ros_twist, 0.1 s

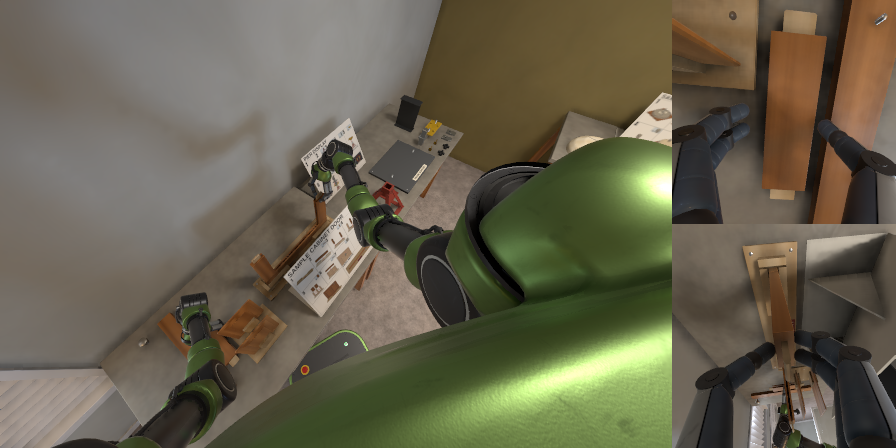R 671 -268 255, -22 26 -94, -90 -43 9, 19, tips 0 -18 144, 12 18 146, -12 18 146. L 392 342 35, -21 -9 -97, -41 91 0, 74, tips 0 46 146, 12 -45 147, -12 -45 147. Base. Camera 96 -33 1046, 45 -25 -86, -48 -88 0

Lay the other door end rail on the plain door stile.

right_twist: {linear: {x: -0.002, y: 0.004, z: 0.112}, angular: {x: 0.00, y: 0.00, z: 0.00}}
right_gripper: {position: 0.034}
right_thumb: {thumb_x: 0.000, thumb_y: -0.031, thumb_z: 0.005}
right_index: {index_x: 0.000, index_y: 0.023, index_z: 0.000}
right_middle: {middle_x: 0.000, middle_y: 0.023, middle_z: 0.000}
left_twist: {linear: {x: 0.000, y: -0.003, z: -0.039}, angular: {x: 0.00, y: 0.00, z: 0.00}}
left_gripper: {position: 0.064}
left_thumb: {thumb_x: 0.000, thumb_y: 0.000, thumb_z: 0.000}
left_index: {index_x: 0.000, index_y: 0.000, index_z: 0.000}
left_middle: {middle_x: 0.000, middle_y: 0.000, middle_z: 0.000}
cmd_vel: {linear: {x: 0.000, y: 0.000}, angular: {z: 0.00}}
